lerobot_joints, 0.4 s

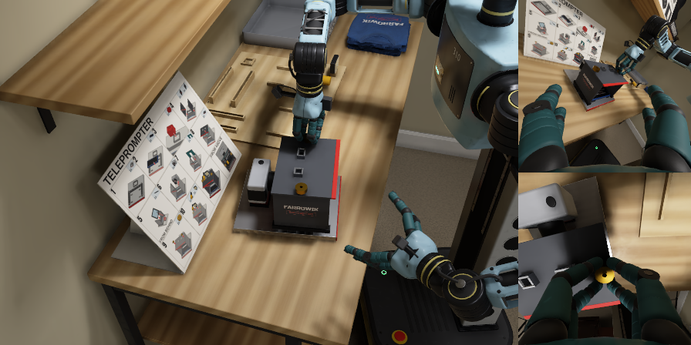R joints 84 30 -88 109 85 -91 -168, 410 -52 165, 0 0 -100, -40 -92 0, 4, tips 19 -10 131, 19 10 131, -19 11 131, -19 -11 131. L joints 87 124 -119 125 -13 54 -172, 314 292 214, 48 -85 -20, -68 -51 53, 112, tips 19 66 131, 19 -66 131, -19 -66 131, -19 66 131. Torso joints 701. Base. Camera 521 958 1024, 1 -72 -69, -100 3 -5
{"right_j1.pos": 84.1, "right_j2.pos": 29.6, "right_j3.pos": -88.1, "right_j4.pos": 108.5, "right_j5.pos": 84.5, "right_j6.pos": -90.5, "right_j7.pos": -167.6, "right_grip.pos": 3, "right_thumb_x.pos": 18.9, "right_thumb_y.pos": -9.7, "right_thumb_z.pos": 130.9, "right_index_x.pos": 18.6, "right_index_y.pos": 10.3, "right_index_z.pos": 131.1, "right_middle_x.pos": -18.6, "right_middle_y.pos": 10.8, "right_middle_z.pos": 130.8, "right_ring_x.pos": -18.6, "right_ring_y.pos": -10.6, "right_ring_z.pos": 130.8, "left_j1.pos": 86.8, "left_j2.pos": 123.9, "left_j3.pos": -119.3, "left_j4.pos": 125.3, "left_j5.pos": -13.0, "left_j6.pos": 53.9, "left_j7.pos": -172.2, "left_grip.pos": 100, "left_thumb_x.pos": 18.6, "left_thumb_y.pos": 66.1, "left_thumb_z.pos": 130.8, "left_index_x.pos": 18.6, "left_index_y.pos": -66.1, "left_index_z.pos": 131.0, "left_middle_x.pos": -18.6, "left_middle_y.pos": -66.4, "left_middle_z.pos": 131.1, "left_ring_x.pos": -18.6, "left_ring_y.pos": 65.6, "left_ring_z.pos": 131.0, "t1.pos": 701.0, "forward.pos": 0.0, "left.pos": 0.0, "turn_left.pos": 0.0}

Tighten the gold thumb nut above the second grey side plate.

{"right_j1.pos": 83.0, "right_j2.pos": 29.2, "right_j3.pos": -86.9, "right_j4.pos": 108.1, "right_j5.pos": 83.9, "right_j6.pos": -91.6, "right_j7.pos": -138.7, "right_grip.pos": 0, "right_thumb_x.pos": 19.0, "right_thumb_y.pos": -5.5, "right_thumb_z.pos": 129.7, "right_index_x.pos": 18.6, "right_index_y.pos": 3.7, "right_index_z.pos": 129.1, "right_middle_x.pos": -18.6, "right_middle_y.pos": 5.3, "right_middle_z.pos": 129.3, "right_ring_x.pos": -18.6, "right_ring_y.pos": -4.6, "right_ring_z.pos": 129.1, "left_j1.pos": 86.8, "left_j2.pos": 123.9, "left_j3.pos": -119.3, "left_j4.pos": 125.3, "left_j5.pos": -13.0, "left_j6.pos": 53.9, "left_j7.pos": -172.2, "left_grip.pos": 100, "left_thumb_x.pos": 18.6, "left_thumb_y.pos": 66.1, "left_thumb_z.pos": 130.8, "left_index_x.pos": 18.6, "left_index_y.pos": -66.3, "left_index_z.pos": 130.9, "left_middle_x.pos": -18.6, "left_middle_y.pos": -66.3, "left_middle_z.pos": 131.1, "left_ring_x.pos": -18.6, "left_ring_y.pos": 65.0, "left_ring_z.pos": 131.1, "t1.pos": 701.0, "forward.pos": 0.0, "left.pos": 0.0, "turn_left.pos": 0.0}
